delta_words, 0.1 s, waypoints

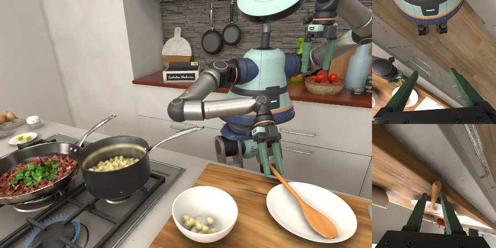R 247 438 591, 3 71 -71, 96 18 22, 34. L 437 176 812, 0 100 0, 96 0 29, 80. Camera 501, -2 41 91, 100 5 0

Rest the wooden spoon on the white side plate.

R right 0 tipaway 0 open 2
